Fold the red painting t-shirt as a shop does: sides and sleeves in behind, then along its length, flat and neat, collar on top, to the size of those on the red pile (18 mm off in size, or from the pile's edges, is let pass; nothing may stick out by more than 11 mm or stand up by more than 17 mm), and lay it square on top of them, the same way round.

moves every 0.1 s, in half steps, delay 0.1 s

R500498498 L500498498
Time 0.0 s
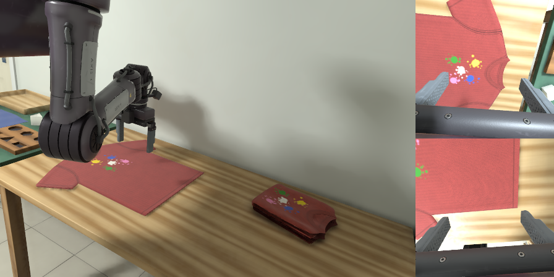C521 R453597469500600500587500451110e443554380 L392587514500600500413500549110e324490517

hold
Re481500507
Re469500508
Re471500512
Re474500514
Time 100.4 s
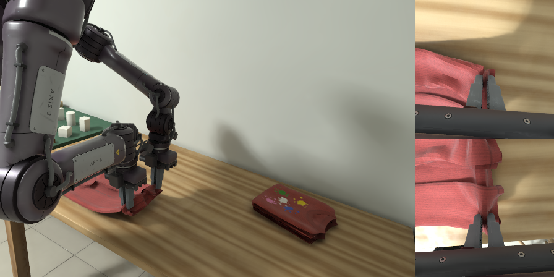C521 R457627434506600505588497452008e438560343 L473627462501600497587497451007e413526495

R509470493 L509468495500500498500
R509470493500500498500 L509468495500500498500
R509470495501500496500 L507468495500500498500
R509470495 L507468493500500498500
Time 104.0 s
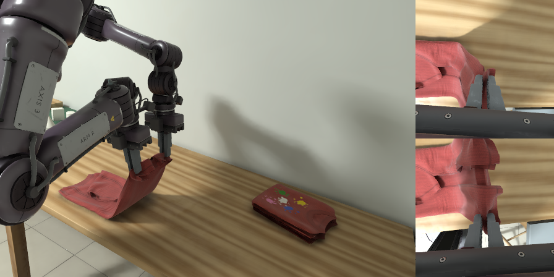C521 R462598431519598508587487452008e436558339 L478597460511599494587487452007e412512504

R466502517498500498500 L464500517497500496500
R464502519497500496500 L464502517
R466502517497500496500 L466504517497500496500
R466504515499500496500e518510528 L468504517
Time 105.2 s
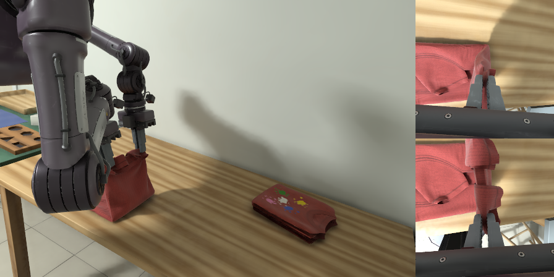C521 R441602443526596504585479453008e452564356 L457602471519598490585479453007e388515521

R470514514 L470514514
R470514514500500498500 L470516514499500496500
R470516514497500496500 L470516514499500496500
R471518512497500496500 L472516514497500496500
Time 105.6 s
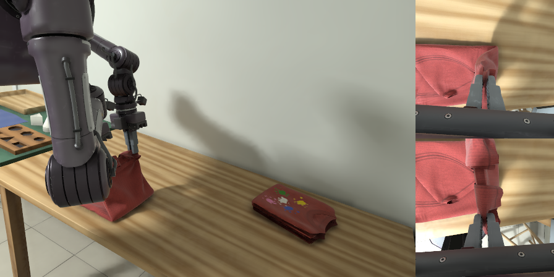C521 R434606446528596502585476453008e453565363 L450606475522597489585476453007e379516523

R471518512499500496500 L473518512497500496500e465498509
R472518514499500496500 L473520512497500496500
R474520514498500498500 L474520514497500496500
R473522512498500498500 L471522512499500496500
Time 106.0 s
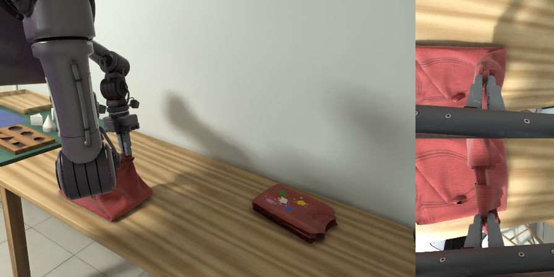C521 R428610450531595501584473454008e453566371 L445610478524596487584473454007e371516525

R473522512499500496500 L473522512499500496500
R473522510499500496500 L475522512497500496500
R475524510498500498500 L475524512
R475524512498500498500 L475524512499500496500
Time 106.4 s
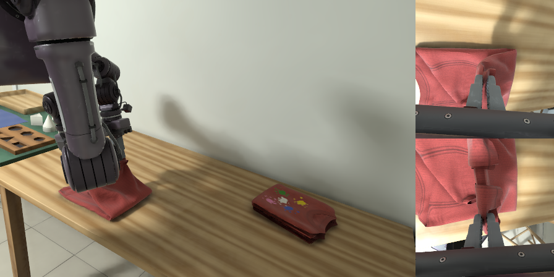C521 R422616453534594499584470454008e452567379 L438616482527595485583470454007e361518526

R477524511499500496500 L477524511499500496500
R477526509 L477526509497500496500
R479526509498500498500 L477528509497500496500
R481528509497500496500 L479528509499500496500
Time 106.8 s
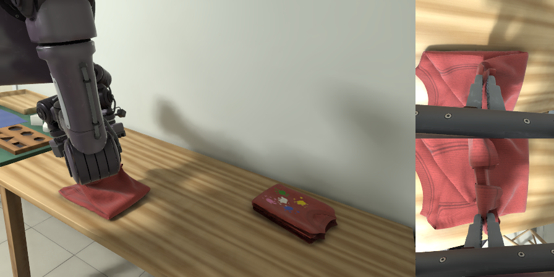C521 R417621456536593498583467454008e451567384 L433622484529594484582467454007e356519526

R479526509 L481526509499500496500
R483524506500500498500 L481524507
R484522504 L484522504498500498500
R486520504500500498500 L489520506
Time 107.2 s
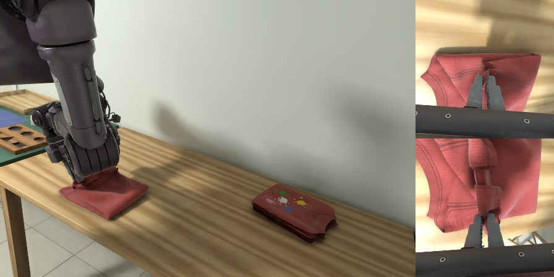C521 R413627458538592497582465455008e448566390 L429628486531594483582465454007e351520525

R490518503 L489518506500500498500
R490514503498500498500 L490514503
R490512501 L492512501500500498500
R492510501 L494510501500500498500
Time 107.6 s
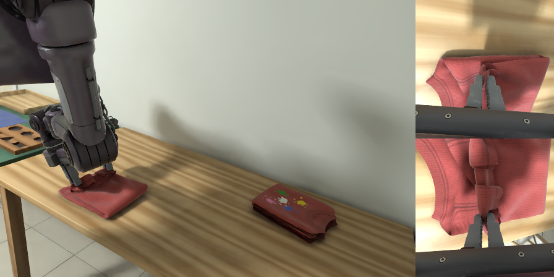C521 R411631459540592496581463455008e446565394 L427632488532593482581463455007e349521524

R496506501 L496506501
R498502498 L498502498
hold
hold
hold
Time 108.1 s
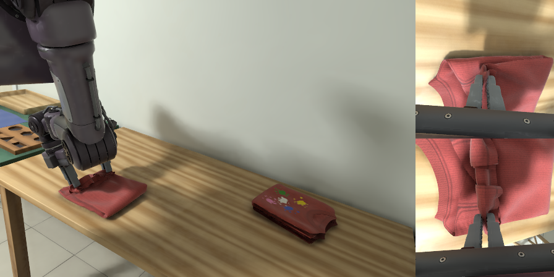C521 R410633460539592496581463455008e445565396 L426633488533593482581463455007e348522524

hold
hold
R503500495 L503498495
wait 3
R500498498500500498500
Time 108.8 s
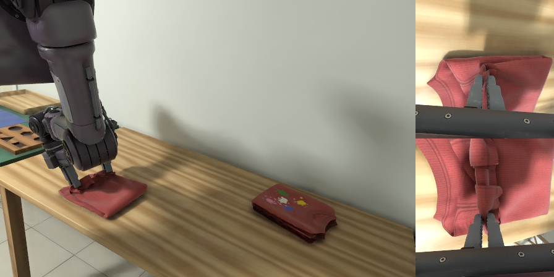C521 R410633459539592496581463455008e446565395 L427633488533593482581463455007e349522524

hold
hold
R499500496
R499500496500500500509 L500500498500500500510
R502498498 L498498498
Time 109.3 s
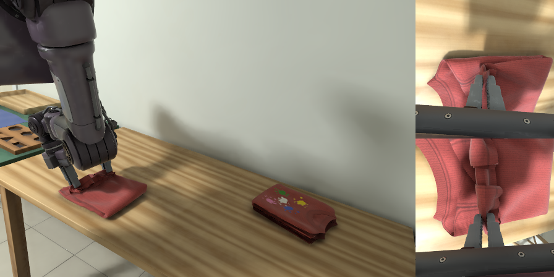C521 R410633459540591496581462455008e446565396 L427633488533593482581463455007e349522524

R502498500500500500515 L498498500500500500515
L500498500
R500498498502500500497
R500498498502500500490
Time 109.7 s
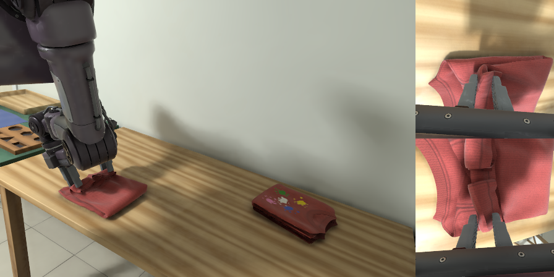C521 R410633459540591496581462455023e445565396 L426633488533593482581463455022e348522524

R502500498500500498490
R502500498500500500490
R500498498500500500505
hold
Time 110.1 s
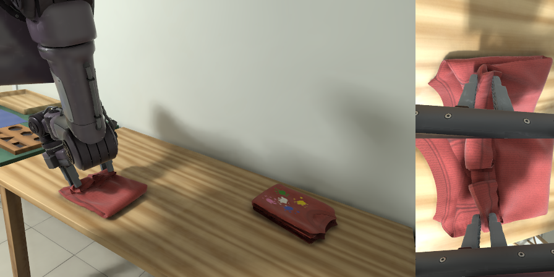C521 R410633460540591496581462455013e446565396 L426633488533593482581463455022e349522524

hold
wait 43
R500500498 L498498498
R496500501502500502500 L496498499
R490500503503500504500 L492500501502500502500
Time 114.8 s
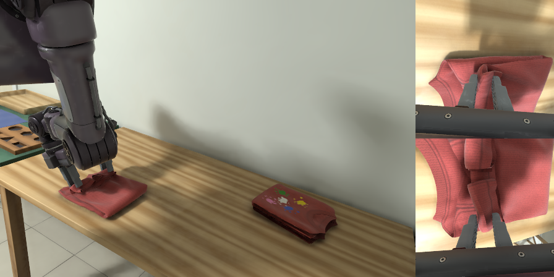C521 R410633460540591496581462455023e446565396 L426633489533593482581463455022e348522524

R486500504503500504500 L486500504503500504500
R483500506503500506500 L483500508503500506500
R481500509503500508500 L481502509503500508500
R479502509505500507500 L479502509505500507500
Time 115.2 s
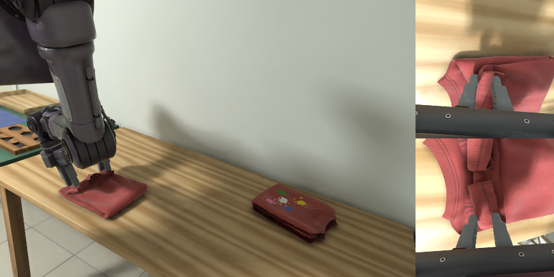C521 R407633461537593498582466454023e445565397 L423633490530594483582466454022e347521524

R479502509505500507500 L477500511505500507500e503490504
R479500509505500507500 L477498509505500509500
R479500509505500509500 L481498509505500509500
R481498509505500509500 L483500506505500509500
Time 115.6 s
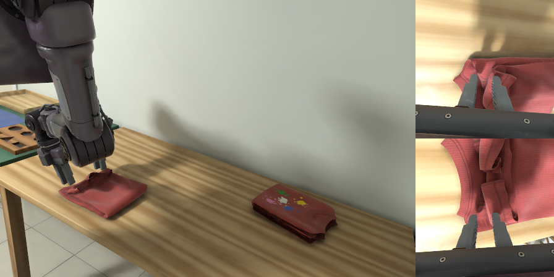C521 R402634464532595501584472453023e443565398 L418633493523596487584473453022e347519524

R483496506505500509500 L483498506505500509500
R485496506505500509500 L485496506505500509500
R486496504505500509500 L487494508505500507500
R486494504505500509500 L489492506505500507500
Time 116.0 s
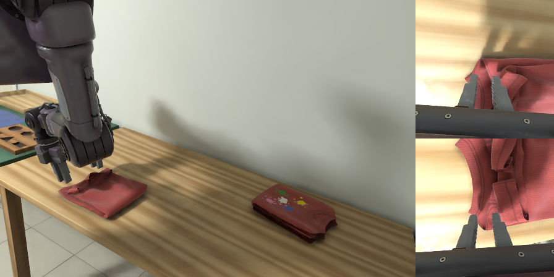C521 R399633466525597505586480452023e443565397 L414633495517598491586481452022e348518525

R488490504505500507500 L488490504505500509500
R490490503505500507500 L490488501505500509500
R492488501505500509500 L492486501505500509500
R494486501503500508500 L492486501503500508500
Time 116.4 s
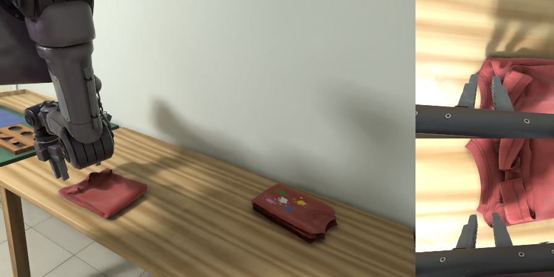C521 R396631467518598508587488452023e444565396 L412631496510599494587488452022e349517525

R494482501 L494484501
R494480501 L494480501
R494478501 L494478501
R496474499 L498476498
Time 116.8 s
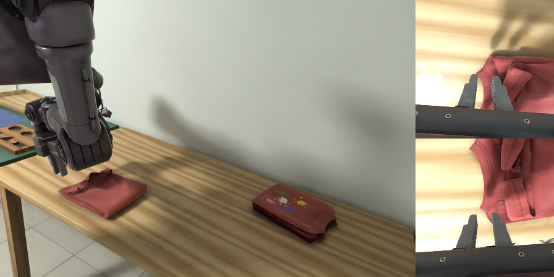C521 R395627468516598509587490452023e443565395 L411627497508600495587491452022e349516526

R500474498 L500474498
R502476498 L500474498
R499478496 L502476498
R500478498 L502480498
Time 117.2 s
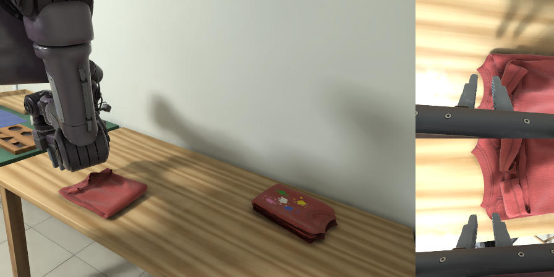C521 R395622468516598509587490452023e442566394 L410622497508600495587491452022e347513526

R500482498 L499484496
R500490498 L499488496
R500494498
hold
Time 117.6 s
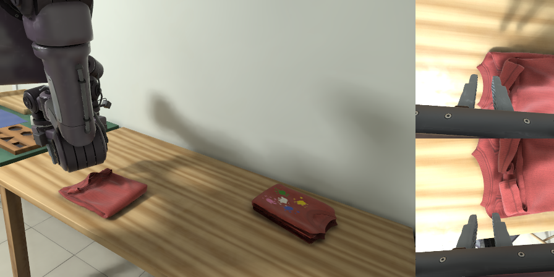C521 R394619468516598509587490452023e441566393 L410619497508600495587491452022e346512527

hold
R507498493502500502500 L505496493502500502503
R515496490503500504504 L513494490503500504505
R522496487501498506500 L522492485503500506500
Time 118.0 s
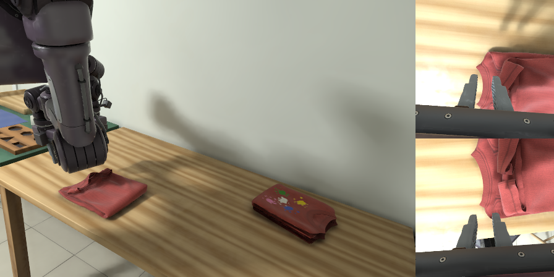C521 R395619468515598510587491452023e442566392 L411619496507600496587492452022e347512527

R528496484503500508509 L526492482505500505510
R532494481503500508500 L529492478505500507500
R534494481503500510514 L533492475505500509505e570508498
R534496481504500512500 L533494477505500509500e574504496
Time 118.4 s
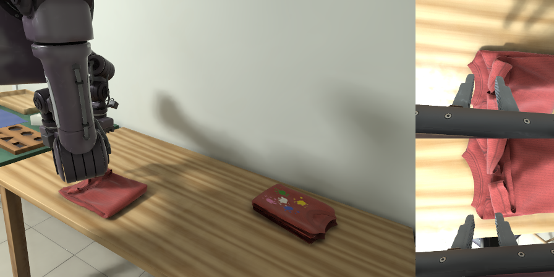C521 R402618465509599512588498452037e445567385 L417617493502600499587498451037e357514527

R534500481504500512505 L531498477506500511504e571510490
R530502484503500510500 L527500480506498511500
R526504484503500510504 L524502481505500509505
R522506487504500512500 L522504483505500509500e560504483
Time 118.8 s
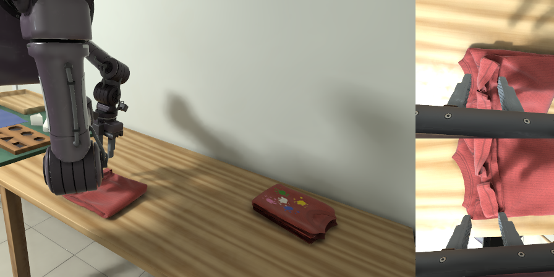C521 R409618461501599514588506452046e446567374 L424617488494600503587507452046e373516525

R521508489504500512505 L518506485507500509505e562500481
R519510489504500512500e488498475 L516508488507500509500e558498480
R515512490504500512505e491498481 L512510488506500511505e553500478
R511516492503500510500e489498481 L511514490506500511500e549502477
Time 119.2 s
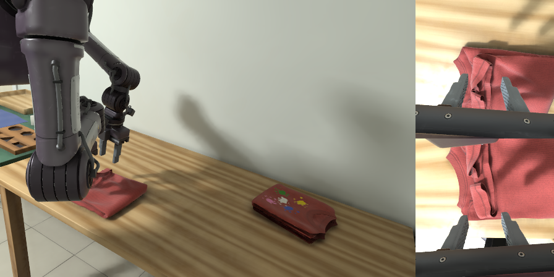C521 R413620459491598517587516453055e444567366 L428619486486599508587516453056e385517521

R509518495503498510505e487498482 L509516493505500509505e545502475
R505520495504498512500 L505518495505500509500e541502476
R501522496504500512505 L503520495505500509505e541502474
R500524498504500512500 L499524496505500509500e540500472
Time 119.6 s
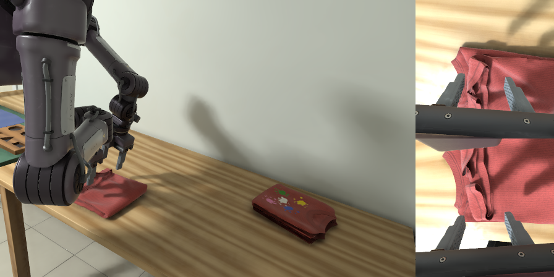C521 R415624458483597520585525454065e441566362 L430623485478597512585525453066e396517516

R498526498503500510503 L498524498505500509503e539500472
R496524501503500508500 L496522501505500507500e529506476
R494520501503500508500 L494520503505500505500
R494514501503500506500 L492516501503500506500
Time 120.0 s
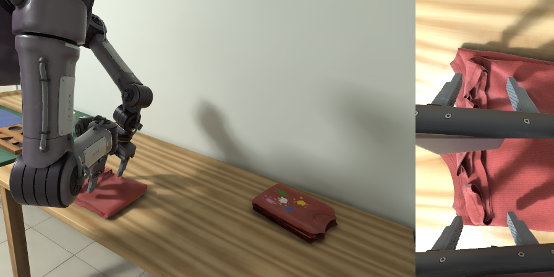C521 R415630458476595522583532455069e441566361 L430629485472595516583532455069e403518510

R494512501503500504500 L494510501503500504500
R494506501 L494504501
R492502501 L492502501
R490500503 L490500503
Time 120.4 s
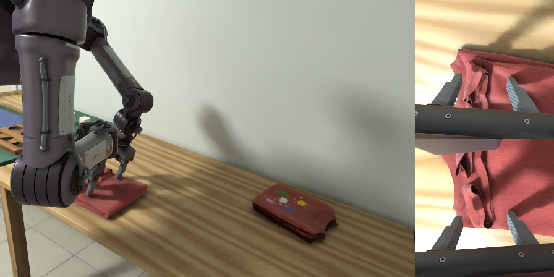C521 R414632459473594523582535455069e441566361 L429631485470594517582535455069e405520508

R489498506 L487498506
R485498506 L485498508
R483500506 L483500508
R481500509 L481500509
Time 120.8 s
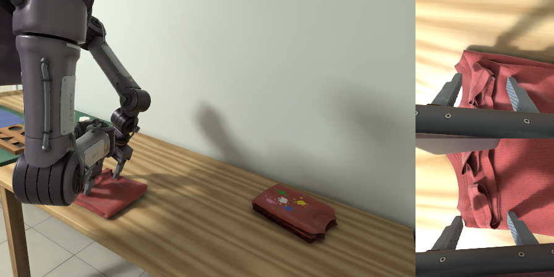C521 R411632460473594523582535455069e441566362 L426631487470594517582534455069e403519509

R481500511 L481500509
R479500509 L481500509
R479500509 L479498509
R479500509 L479498509
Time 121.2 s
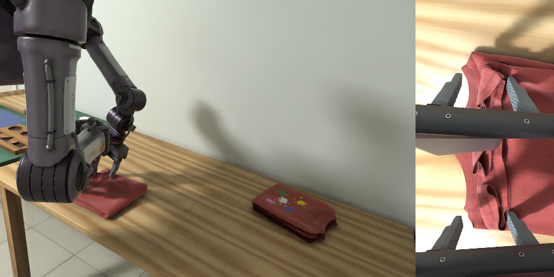C521 R407632462473594523582534455069e441567365 L422631489470594517583534455069e400519512

R481500509 L479500509
R481500509 L481500509
R481498509 L481500509
R481498509 L481500509
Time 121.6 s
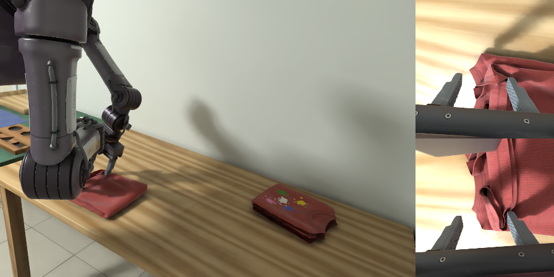C521 R403632465474594523582534455069e440567367 L418631491470594517583534455069e396518515

R481500509 L481498507
R481500509 L481498507
R479500509 L481500509
R481500509 L479500509
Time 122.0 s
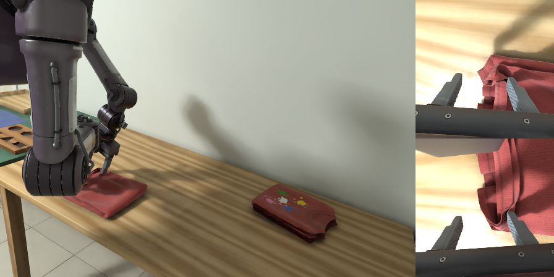C521 R399633467473594523582534455069e440567370 L414631493470594517583534455069e393517517

R481500507 L479500509
R481498507 L481500509
R483498508 L483498506
R485500506 L486498504
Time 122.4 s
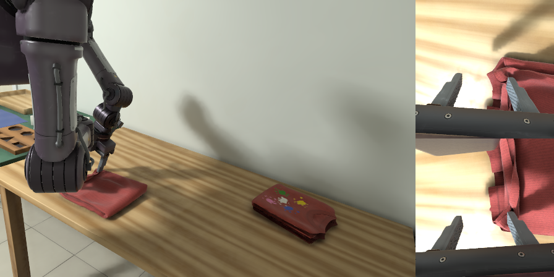C521 R395633469473594523582534455069e439568373 L409632496470594517583534455069e389517519

R488500504 L489500506
R490500501 L490500503
R492498501 L492498501
R494492501 L494492501
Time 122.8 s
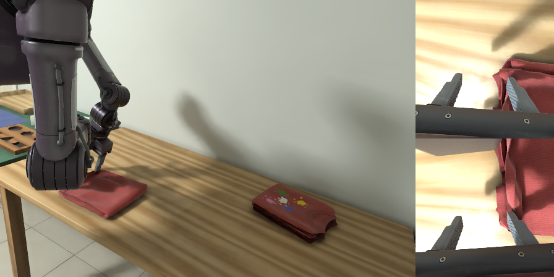C521 R392633471474594523582534455069e438568375 L407632497470594517583534455069e387516520

R494486501500500500497 L494486501500500500497
R492480501 L494480501
R494476501500500500495 L494474501500500500495
R496470501 L496470501e501478506
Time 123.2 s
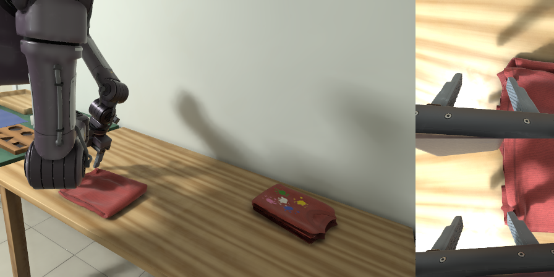C521 R391629472473594523582534455064e437568376 L405628498470594517583534455069e385514522

R500466498 L498466498e501476506
R503464495 L503462495
R505464495500500500496 L505462493500500502496
R505468493 L505468493
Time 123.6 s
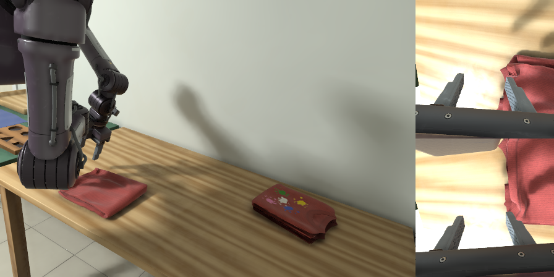C521 R391621471473594523582534455060e434567374 L405620498470594517582535455060e384508524

R507474493 L507476495
R505486495 L503486495
hold
hold
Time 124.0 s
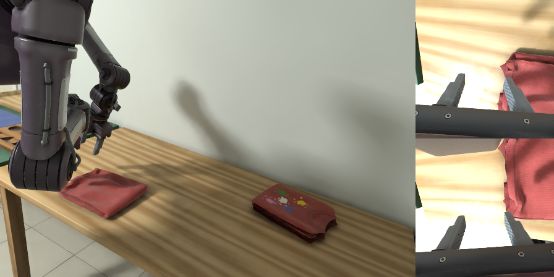C521 R392618471473594523582534455060e432567373 L406617497470594517582535455060e385507524

B500500499
B502496491
B504488477
B507480462
B509473449
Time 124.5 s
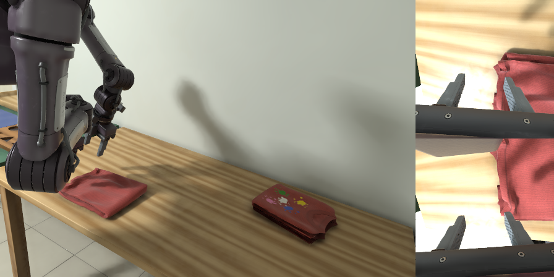C521 R397618470475594524580534451060e433567371 L413617495471594518580534451060e391507523

B510468439
B511465434
B511465433
B511467436
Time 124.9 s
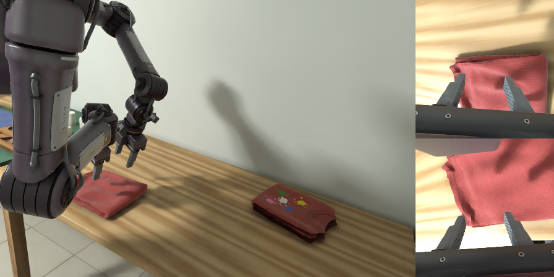C521 R428618456480594529568535435060e441567351 L449617478475594524568535435060e435507509

B509470443
B508476454
B506483467
B503491482
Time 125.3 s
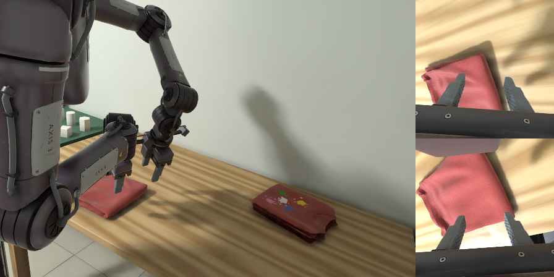C521 R445618445484594532558535426060e443567341 L468617463478594528558535426060e456507498

R495500505
hold
hold
hold
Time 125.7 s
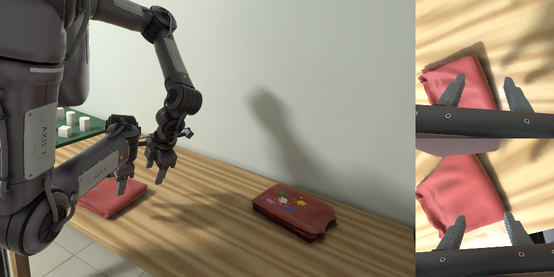C521 R446618444485594532557534425060e443567338 L470617462479594528557535425060e461507495

L503498495
hold
hold
hold
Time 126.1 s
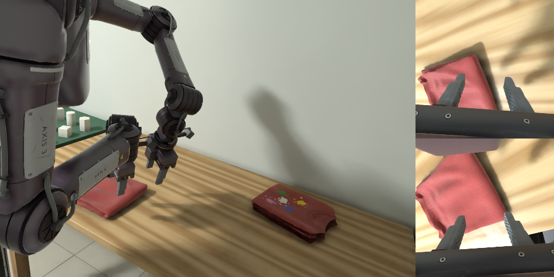C521 R446618444485594532557535425060e443567338 L470617462479594528557535425060e461507495

hold
R498498498
Re494508503 L500496498e500502502
Re489516506 Le499506504
